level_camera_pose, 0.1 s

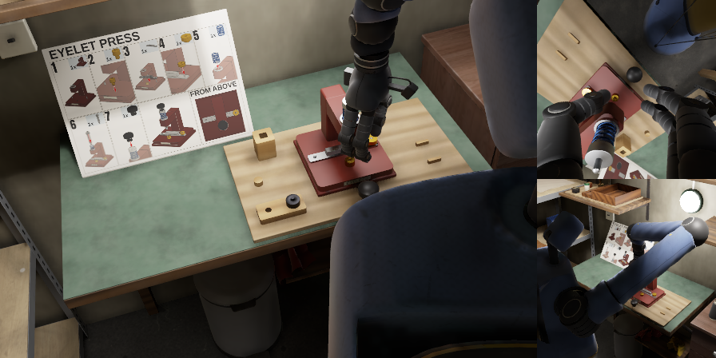R 126 776 839, 0 100 0, -53 0 -85, 52, tips 0 -38 177, 15 37 178, -15 36 178. Base. Camera 932, -7 72 69, 100 9 0
R531694460500600500447500415052t500500500i500500500m500500500 B500500500

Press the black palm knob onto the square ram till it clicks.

R532702456500600500433500425052t500499500i500499500
